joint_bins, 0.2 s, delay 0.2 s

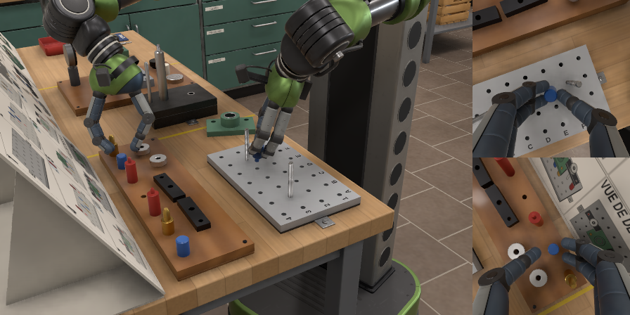R joints -5 17 66 42 -97 41, 566 -72 63, 25 27 -93, 72 -69 0, 28, tips 0 -23 145, 12 22 146, -12 22 146. L joints 0 -9 97 42 -103 43, 413 114 61, 26 -24 -94, -69 -72 -1, 9, tips 0 15 145, 12 -11 147, -12 -11 147. Torso joints 816. Base. Camera 1001 628 468, -63 -61 -48, -68 73 -3

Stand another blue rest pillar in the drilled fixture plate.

128 129 123 128 131 125 57 128 128 128 128 128 128 128 128 128 123 131 123 123 128 133 0 128 128 128 128 128 128 128 128 128 128 128 128 128
